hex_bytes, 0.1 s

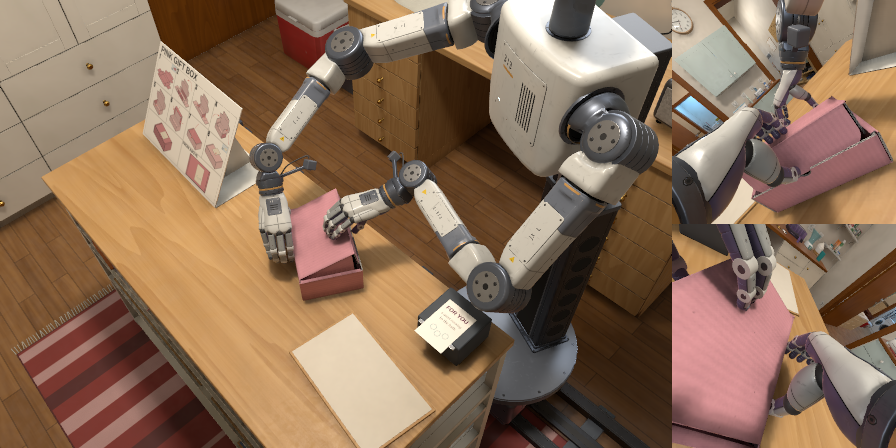R -207 1192 942, 1 100 -5, 14 -5 -99, 80, tips 15 0 124, 21 94 125, 4 95 126, -13 95 122, -27 92 108. L -65 1143 944, -42 90 -9, 88 43 19, 57, tips 16 -13 125, 21 -85 125, 4 -85 125, -12 -82 122, -28 -85 110. Base. Camera 2092, -6 77 64, 100 7 0

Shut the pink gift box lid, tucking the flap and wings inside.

80080080080080080029C8008008008008008008008008008008008008008008007FC8268177577F08045C78008008008008008008008008008007FC7F3800800800800800800
